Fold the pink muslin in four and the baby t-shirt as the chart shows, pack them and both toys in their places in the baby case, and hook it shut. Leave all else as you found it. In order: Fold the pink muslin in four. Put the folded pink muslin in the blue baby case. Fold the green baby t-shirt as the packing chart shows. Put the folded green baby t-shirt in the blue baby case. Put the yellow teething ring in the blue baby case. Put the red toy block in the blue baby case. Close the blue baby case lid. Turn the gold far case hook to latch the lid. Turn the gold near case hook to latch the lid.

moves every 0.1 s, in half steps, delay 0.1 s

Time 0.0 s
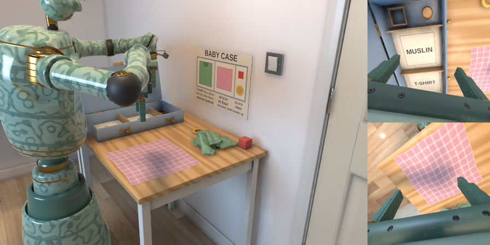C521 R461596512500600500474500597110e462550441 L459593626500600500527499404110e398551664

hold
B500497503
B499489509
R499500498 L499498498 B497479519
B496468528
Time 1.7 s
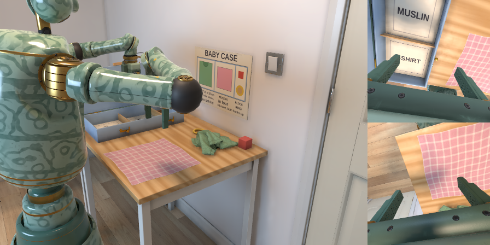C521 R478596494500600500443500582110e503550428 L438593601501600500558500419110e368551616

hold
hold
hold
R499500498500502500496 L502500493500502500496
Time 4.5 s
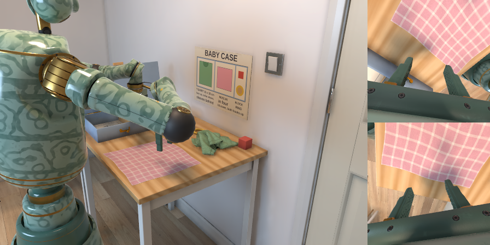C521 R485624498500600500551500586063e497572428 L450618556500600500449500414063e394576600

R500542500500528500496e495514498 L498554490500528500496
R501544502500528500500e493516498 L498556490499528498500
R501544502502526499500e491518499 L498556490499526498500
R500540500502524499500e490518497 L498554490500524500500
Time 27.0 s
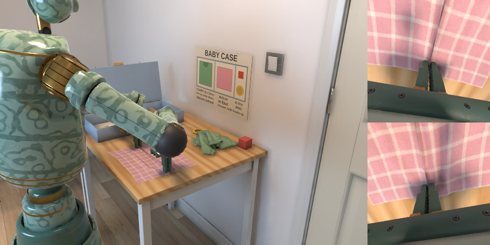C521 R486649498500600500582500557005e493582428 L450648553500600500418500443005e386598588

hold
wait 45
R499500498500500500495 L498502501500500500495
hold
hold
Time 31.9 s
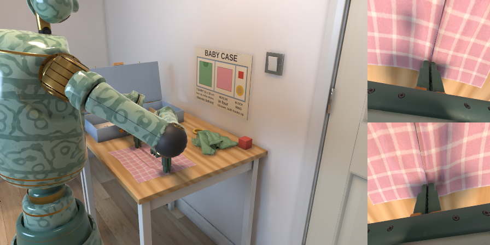C521 R486649498500600500582500557002e493582428 L450648553500600500418500443002e386598588

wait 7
R500498500 L498500501
R500494500 L498496501
R499488498 L497488499
R499482496 L497482499
R497476497 L496476499
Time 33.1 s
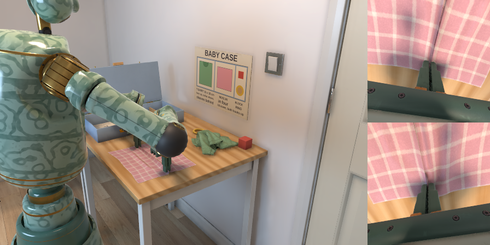C521 R486647498500600500582500557002e493581427 L449647553500600500418500443002e386597588

R497472497 L496472499
R497470497 L495470498e506490506
R497468497 L495468498
R496466495 L495466498
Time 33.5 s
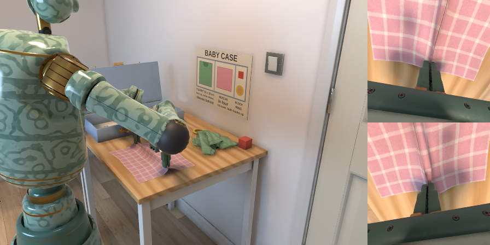C521 R485641498500600500582500557002e495578427 L449641552501600500418500443002e387595590

R496464495 L493464498
R496464495 L492466496
R496466495 L492466496
R496468495 L493468498501500502500
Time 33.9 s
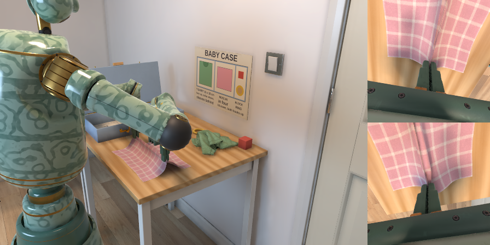C521 R484634497500600500582500557002e496575426 L447634552501600500418501443002e389590593

R494470496 L493470498
R494472494 L490472497
R493472492 L487472494
R488472490 L487472492
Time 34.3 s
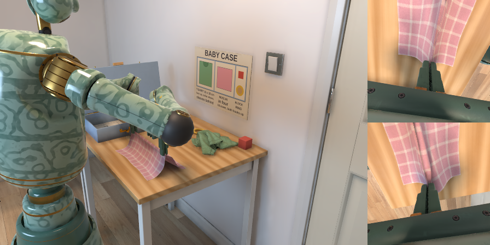C521 R483628496500600500582500557002e497572426 L446627551500600500418500443002e391586596

R485470488 L484470491e508480510
R484470486 L479470489e506480511
R482468485 L476468487e506476511
R479468484 L476468487
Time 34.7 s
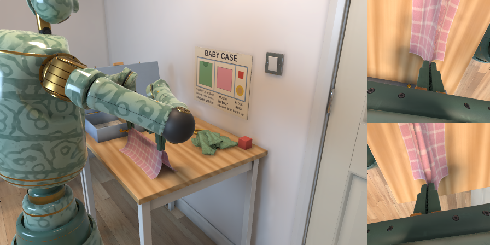C521 R481623494500600500582500557002e498570425 L443622549501600500418500443002e392582598

R479470482 L476468485
R479472482 L476472485
R481474483 L476474487
R481476483 L479474489
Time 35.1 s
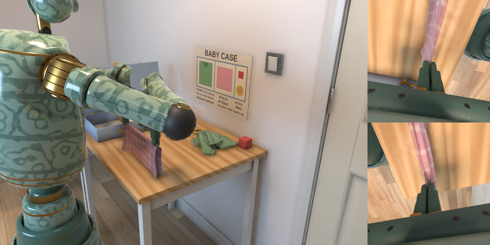C521 R476616491500600501582500557002e499566423 L438615545501600500418500443002e394576600

R482478485 L479476489
R484480486 L481480490
R487484488 L485484493
R490490491 L488490496
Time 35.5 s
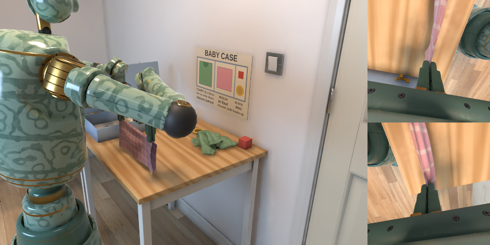C521 R472611489500600501582500557002e499565422 L435610543501600500418500443002e395571602

R495494493 L490494497
R499496496
hold
L498500501
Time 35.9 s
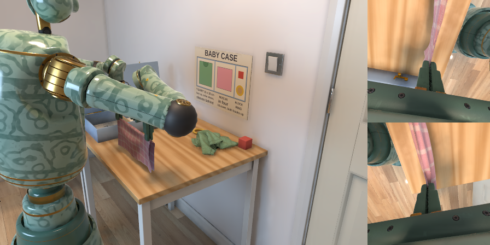C521 R471610488499600501582500557002e499564422 L433609542501600500418500443002e396570602

hold
hold
hold
hold
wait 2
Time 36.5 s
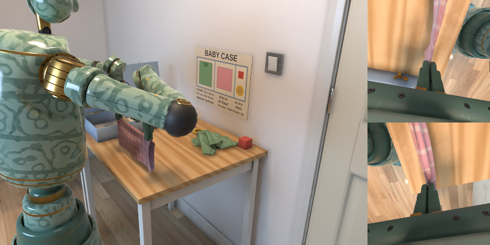C521 R471610488499600501582500557002e499564422 L433609542501600500418500443002e396570602

hold
hold
R502502499 L501502504501500502500
R504506501 L504506505
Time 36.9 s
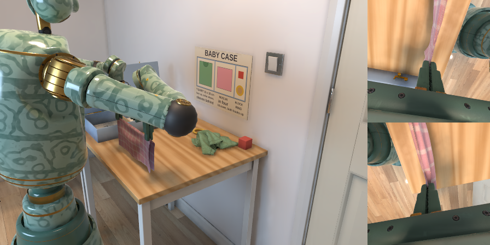C521 R471610488499600501582500557002e499564422 L433609542501600500418500443002e396570602

R510512503496500501500 L507510508499500503500
R513514506497500503500 L510514509499500504500
R516518509495500504500 L513518512498500505500e494522494
R519520510495500504500 L516522514498500505500
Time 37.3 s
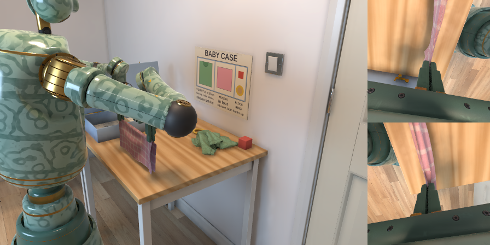C521 R474613490497600499582503558002e499565423 L436612543498600498418497443002e395573601

R519522510495500504500 L516522514498500505500
R519522510495500504500 L517522513498500505500
R519522510495500504500 L517522513498500505500
R519524512496500506500 L518524515496500508500
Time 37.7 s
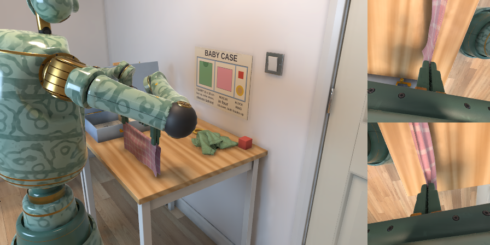C521 R477617492494600495581508557002e499567425 L439616546494600495418493443002e394577600

R520526514496500506500 L518526515496500508500
R522528513496500506500e497518514 L520528514496500508500
R522530513494500506500 L521530516496500506500
R522532513495500508500 L521530516495500508500
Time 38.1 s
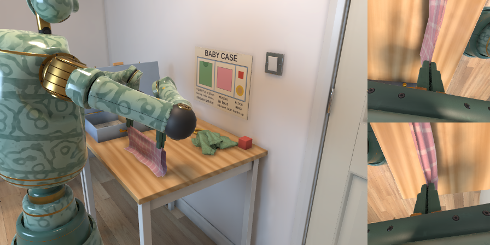C521 R482623495489599492581514557002e499570428 L444622549489599492419486443002e394581597

R522532513495500508500 L521532516495500508500
R522532513494500506500 L523532515495500508500e506522481
R523530515492500507500 L523530517495500508500e508522480
R523528515493500509500 L521528518495500508500
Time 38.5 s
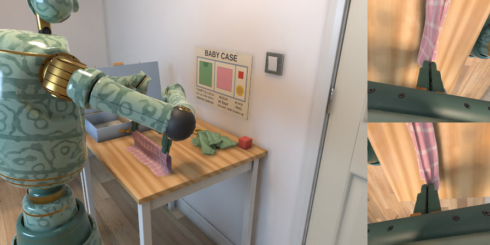C521 R486629498483598488580521556002e498572433 L448629552482598487420478444002e395585594

R523526515495500508500 L521526516496500508500
R522524513494500506500 L520524514496500508500
R522522513494500506500 L523522515495500508500
R523520515495500508500 L523522517495500508500
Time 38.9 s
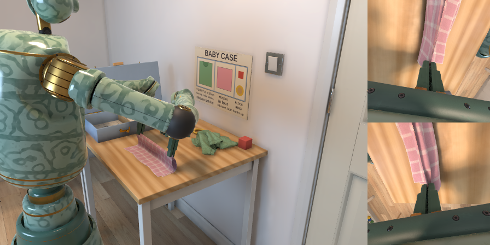C521 R490634501477596484578528555002e498573439 L453634555476596483422471445002e398586590

R525520516493500509500 L523520517495500508500
R525520516493500509500 L523520517495500508500
R525520516493500509500 L526520518493500511500
R525520516493500509500 L526520518493500511500
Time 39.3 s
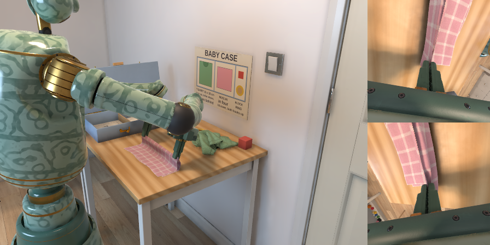C521 R496638505470593479576537554002e498573447 L458638559470593478424463447002e404586586

R525520516493500509500 L526518518495500508500
R525516516493500509500 L524516519495500508500
R523514515495500508500 L521514518495500508500
R520512514494500506500 L520514514496500508500
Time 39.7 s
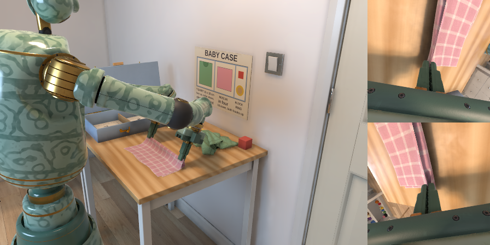C521 R501642508463589475573545551002e496573458 L463641563463589474427455449002e411584579

R517512511494500506500 L517512513498500507500
R514510510 L514510510498500505500
R511506507497500503500 L509506507497500503500
R505502502 L504502505499500503500
